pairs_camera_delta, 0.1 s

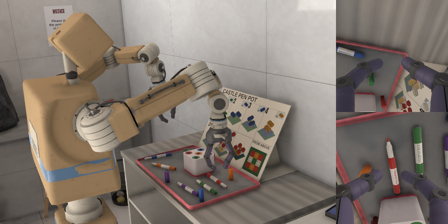R 183 190 1318, 7 96 28, -97 13 -22, 25, tips 0 -21 146, 0 20 146. L 6 26 1667, 26 90 36, 67 -44 60, 25, tips 0 21 146, 0 -20 146. Base. Camera 1439, -7 -96 -27

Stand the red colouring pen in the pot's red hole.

R: position x=+2 y=+10 z=+2 rotation rx=-0.3 ry=+0.0 rz=-0.1 grip=+1 thumb thumb_x=+0 thumb_y=+0 thumb_z=+0 index index_x=+0 index_y=+0 index_z=+0 | L: position x=+0 y=+0 z=+0 thumb thumb_x=+0 thumb_y=+0 thumb_z=+0 index index_x=+0 index_y=+0 index_z=+0 | base forward=+0 left=+0 turn_left=+0.0
